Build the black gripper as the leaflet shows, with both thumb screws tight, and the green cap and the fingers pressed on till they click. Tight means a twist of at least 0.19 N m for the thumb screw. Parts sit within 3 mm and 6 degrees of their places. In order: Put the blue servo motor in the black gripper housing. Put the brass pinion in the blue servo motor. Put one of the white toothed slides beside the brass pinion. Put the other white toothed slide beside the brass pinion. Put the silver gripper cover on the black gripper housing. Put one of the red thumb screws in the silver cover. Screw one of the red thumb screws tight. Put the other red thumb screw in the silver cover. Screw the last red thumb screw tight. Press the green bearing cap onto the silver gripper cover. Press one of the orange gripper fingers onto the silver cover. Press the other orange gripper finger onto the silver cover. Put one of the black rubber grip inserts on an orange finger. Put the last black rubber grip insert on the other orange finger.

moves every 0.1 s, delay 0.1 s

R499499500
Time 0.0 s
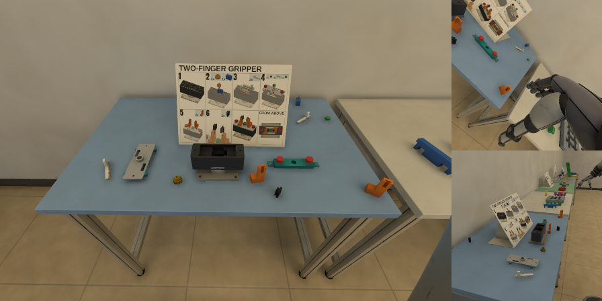C544 R613563293500600500503500600081t513490603i518589604m503590605r489590602e542512264 E501545

E490502
E466507
E438512
E420515
E424514
E449510
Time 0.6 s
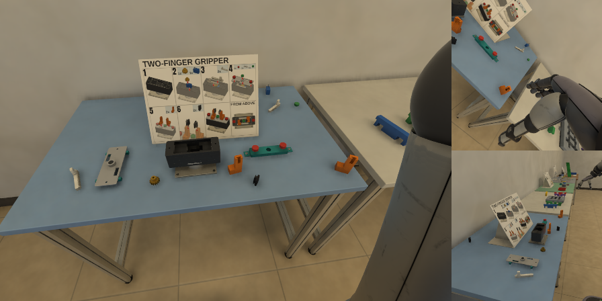C547 R595562319500600500479500598081t513490603i518589604m503590605r489590602e533511273 E488547

hold
hold
hold
hold
hold
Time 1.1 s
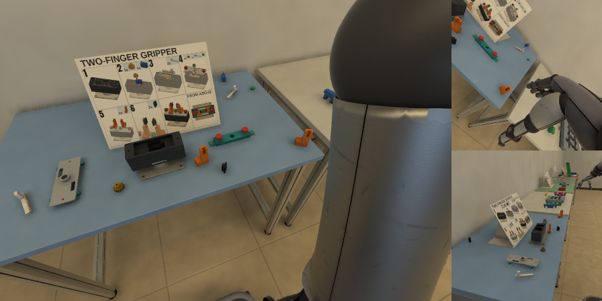C549 R582562331500600500467500594081t513490603i518589604m503590605r489590602e527511278 E480549

hold
B500499501
B503495507
B509487517
B515477530
B521468541
B527461552
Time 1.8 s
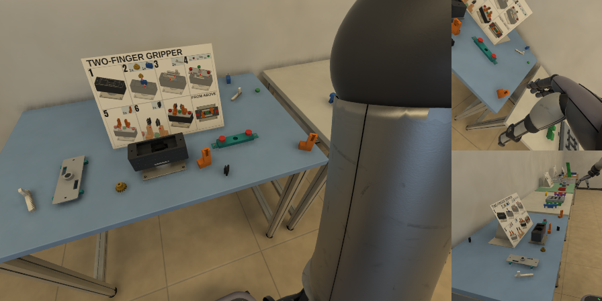C548 R582561331500600500467500594081t513490603i518589604m503590605r489590602e528511281 E480549

B532455560
B536450567
B539446573
B541444577
B541443578
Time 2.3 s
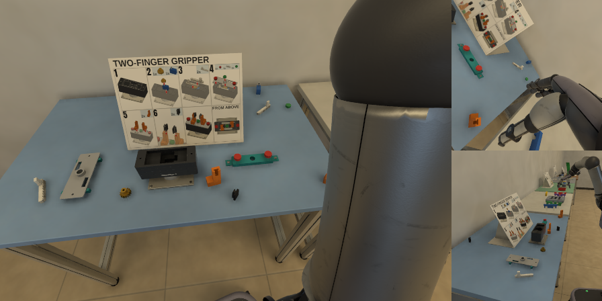C549 R582562331500600500467500594081t513490603i518589604m503590605r489590602e527511282 E480549

B541444577
B539446574
B537449569
B533453563
B528459555
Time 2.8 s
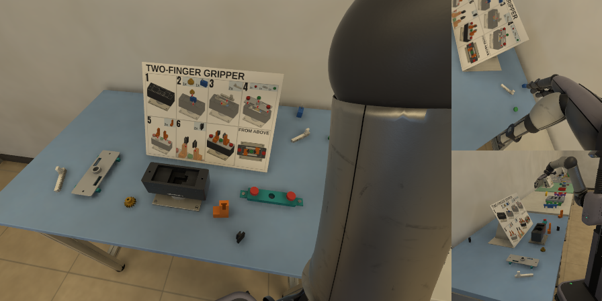C549 R582562331500600500466500594081t513490603i518589604m503590605r489590602e526511277 E480549

B523467545
B517475534
B511483522
B505492510
hold
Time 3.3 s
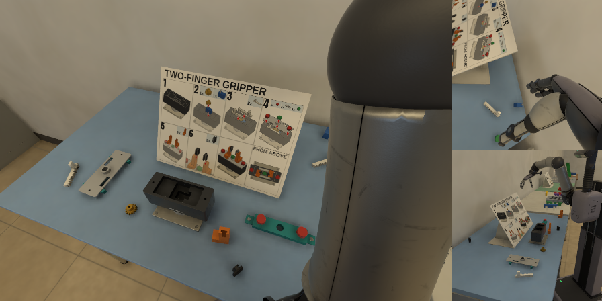C549 R582562331500600500466500594081t513490603i518589604m503590605r489590602e526511277 E480549

hold
hold
hold
hold
hold
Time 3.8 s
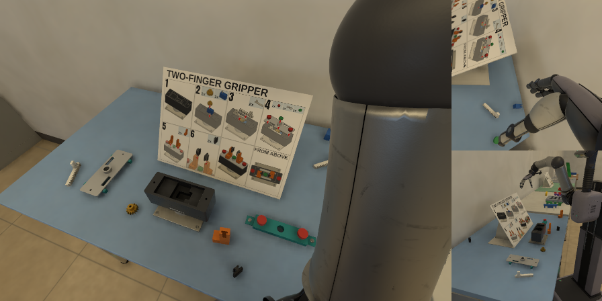C549 R582562331500600500467500594081t513490603i518589604m503590605r489590602e527511278 E480549

hold
hold
Rr500499500
Ri501500500m501500500r500485501
Ri502500500r501459492
Rm502500500r502447467
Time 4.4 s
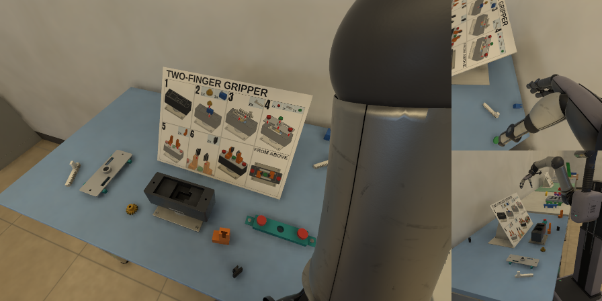C549 R582562331500600500467500594081t513490603i518589604m503590605r489587603e527511278 E480549

Rr502461457
Rr502482464
hold
Rr500499494
Rr500500496
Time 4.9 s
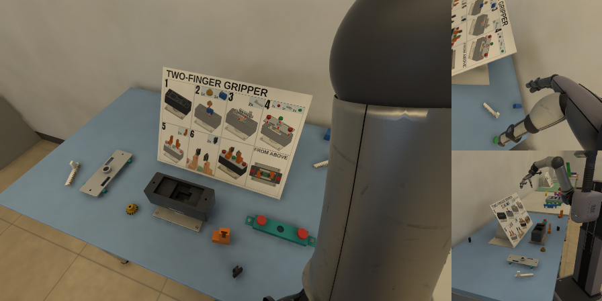C549 R582562331500600500467500594081t513490603i520589604m505590605r492533560e527511278 E480549

R500500502500501500500
R501502506500503500500
R503513512500506500500
R504526518500509500500
R505540522500512500500
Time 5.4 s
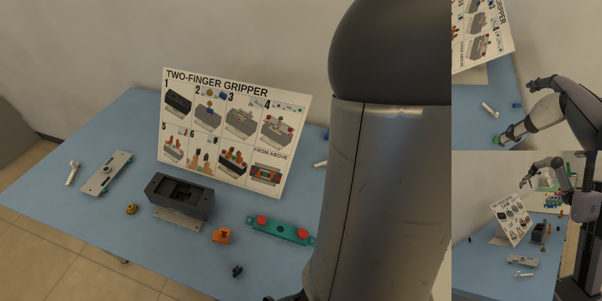C549 R583563333500600500469500595081t513489603i520589604m505590605r492533556e527511279 E480549

R506548525500513500500
R507552526500514500500
R507551525500513499500
R506543521500511499500
R504533516501509499500
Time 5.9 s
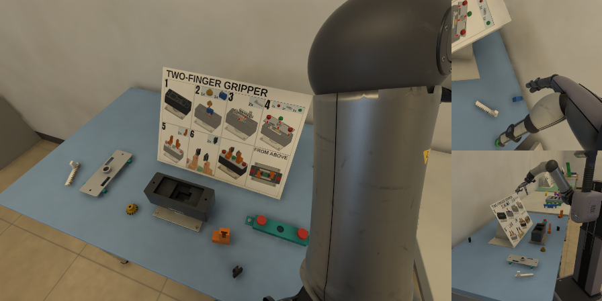C549 R586581342499600500485500599081t513489603i520589604m505590605r492533556e528517289 E480549

R502520510
R500510505501503500500
R500503501
hold
hold
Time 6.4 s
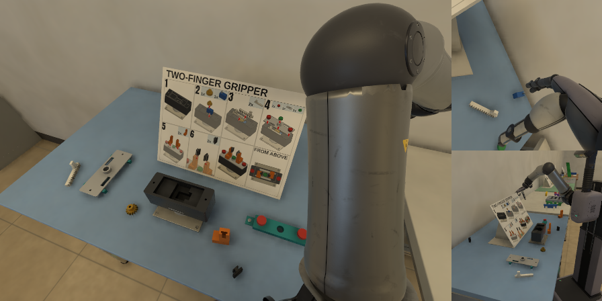C549 R587590347500600500493500600081t513489603i520589604m505590605r492533556e529520293 E480549

hold
hold
R498498499
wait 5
R500503502500500499500e505499499
R502511506e510500501
R503522513500499497500e517502504
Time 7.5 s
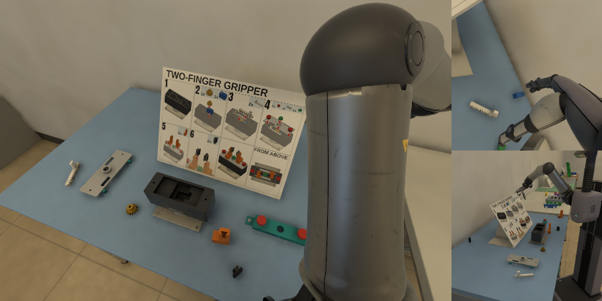C549 R587589347500600500493500600081t513489603i520589604m505590605r492533556e529520293 E480549

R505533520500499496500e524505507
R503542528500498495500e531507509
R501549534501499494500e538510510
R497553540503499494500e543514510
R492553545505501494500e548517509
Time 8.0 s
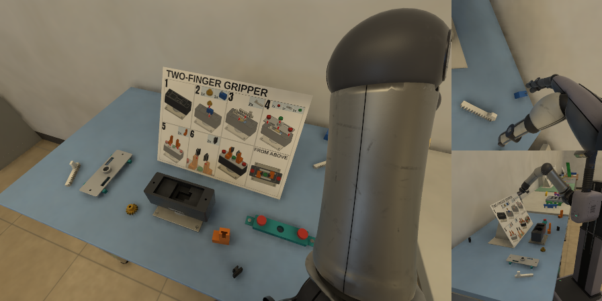C549 R589603355505600500492501600081t513489603i520589604m505590605r492533556e538522295 E480549

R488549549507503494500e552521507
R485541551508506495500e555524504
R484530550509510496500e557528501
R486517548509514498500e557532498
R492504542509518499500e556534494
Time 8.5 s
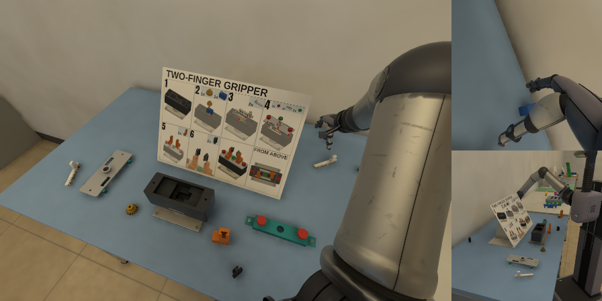C549 R585622374512599507496494600081t513489603i520589604m505590605r492533556e557530298 E480549

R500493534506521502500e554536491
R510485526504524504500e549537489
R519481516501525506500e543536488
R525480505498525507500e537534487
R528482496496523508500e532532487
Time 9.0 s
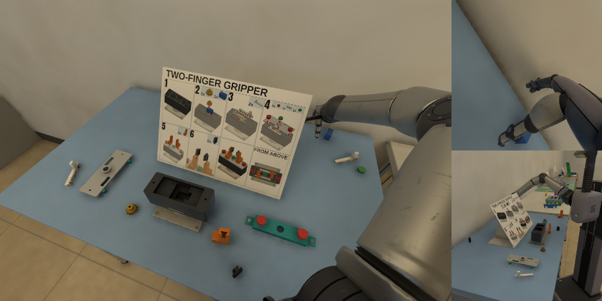C549 R586620388512599510527487595081t513489603i520589604m505590605r492533556e580546294 E480549

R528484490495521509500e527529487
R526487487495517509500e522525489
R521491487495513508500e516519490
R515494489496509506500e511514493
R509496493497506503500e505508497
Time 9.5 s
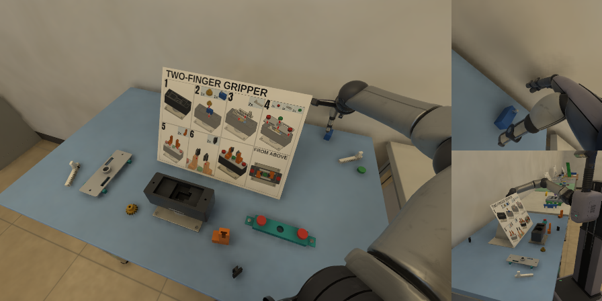C549 R596615385502600502551497586081t513489603i520589604m505590605r492533556e589555289 E480549

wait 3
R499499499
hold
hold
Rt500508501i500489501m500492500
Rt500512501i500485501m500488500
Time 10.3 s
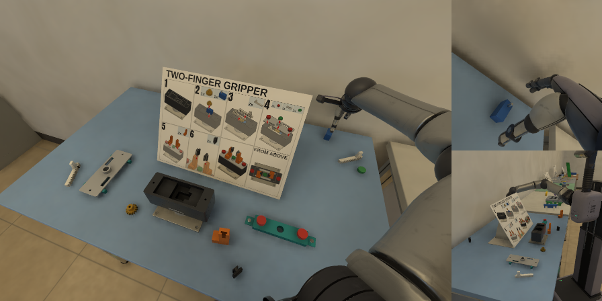C549 R598614383500600500555500584081t513489603i520589604m505590605r492533556e589556289 E480549

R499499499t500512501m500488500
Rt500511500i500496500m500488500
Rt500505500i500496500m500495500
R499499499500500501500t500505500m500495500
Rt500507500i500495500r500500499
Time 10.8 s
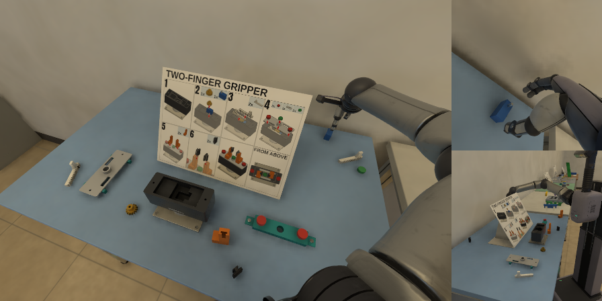C549 R598614383500600500555500584056t513505604i520574605m505574605r492533556e589556289 E480549

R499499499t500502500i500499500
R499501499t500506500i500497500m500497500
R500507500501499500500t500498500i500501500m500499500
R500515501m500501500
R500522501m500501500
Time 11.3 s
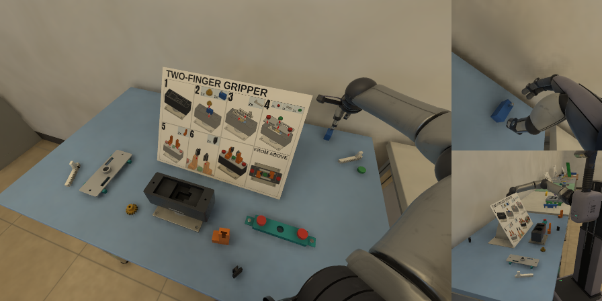C549 R598615383499600500554500584048t513510605i520570605m505570605r492533555e589557289 E480549

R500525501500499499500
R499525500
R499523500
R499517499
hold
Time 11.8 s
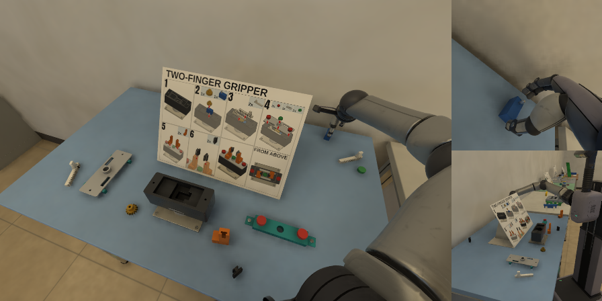C549 R598625384500600500553500585052t513507605i520572605m505572605r492533555e588559291 E480549

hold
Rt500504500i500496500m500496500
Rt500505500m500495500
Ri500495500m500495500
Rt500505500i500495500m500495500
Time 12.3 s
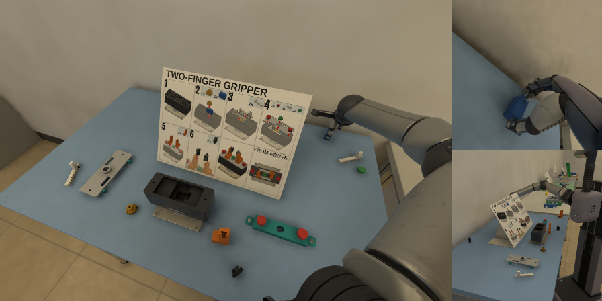C549 R598627384500600500553500585045t513510605i520568605m505568605r492533555e588559292 E480549

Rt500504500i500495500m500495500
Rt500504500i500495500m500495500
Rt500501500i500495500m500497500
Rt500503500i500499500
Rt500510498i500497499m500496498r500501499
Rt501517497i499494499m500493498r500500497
